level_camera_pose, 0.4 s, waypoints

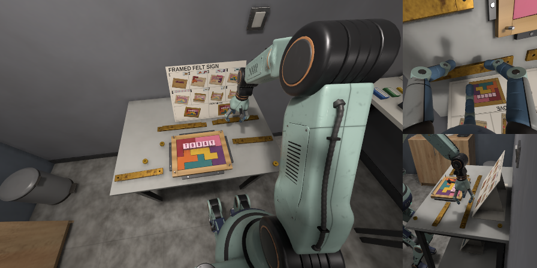R 185 587 478, -1 100 0, -83 -1 55, 61, tips 0 -39 147, 33 19 146, -33 19 146. Base. Camera 656, 0 85 53, 100 0 0
R546647370499600500417499555061t500500500i500500500m500500500 B500500500

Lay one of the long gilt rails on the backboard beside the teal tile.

R553652375500600501407499537061m501500500
